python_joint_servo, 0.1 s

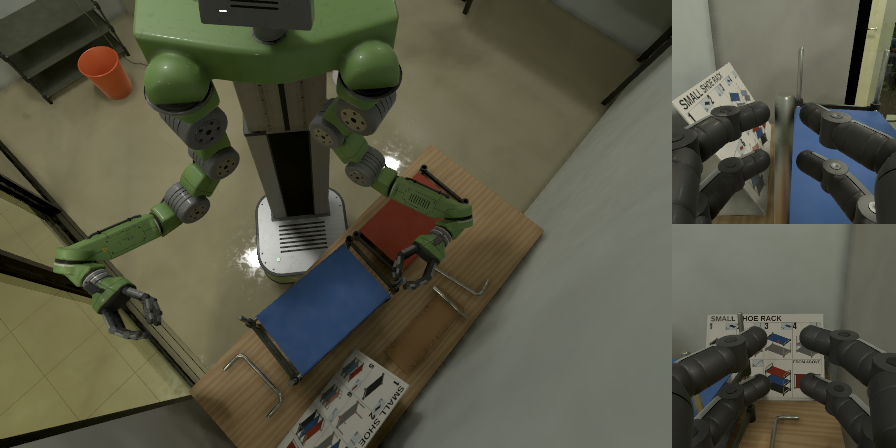R joints 53 0 38 78 135 -121 67, 511 -357 396, 70 71 0, 71 -70 0, 20, tips 18 -18 147, 18 18 147, -18 18 147, -18 -18 147. L joints 52 -30 61 67 136 -126 52, 453 274 308, 65 -76 0, -76 -65 -1, 19, tips 19 17 146, 18 -17 147, -18 -17 146, -18 17 147. Torso joints 711. Base. Camera 639 39 1303, -34 7 -94, 12 99 3
right.servo_j([0.927, -0.003, 0.664, 1.357, 2.352, -2.105, 1.168])
right.gripper.move(0.020)
right.move_thumb(0.018, -0.018, 0.147)
right.move_index(0.018, 0.018, 0.147)
right.move_middle(-0.018, 0.018, 0.147)
right.move_ring(-0.018, -0.018, 0.147)
left.servo_j([0.910, -0.530, 1.062, 1.164, 2.378, -2.208, 0.902])
left.gripper.move(0.019)
left.move_thumb(0.019, 0.017, 0.146)
left.move_index(0.018, -0.017, 0.147)
left.move_middle(-0.018, -0.017, 0.146)
left.move_ring(-0.018, 0.017, 0.147)
torso.move(0.711)
base.move(0.000, 0.000, 0.000)

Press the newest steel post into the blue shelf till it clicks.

right.move_thumb(0.018, -0.018, 0.146)
right.move_index(0.018, 0.019, 0.146)
right.move_middle(-0.018, 0.019, 0.146)
left.servo_j([0.906, -0.542, 1.095, 1.191, 2.387, -2.199, 0.952])
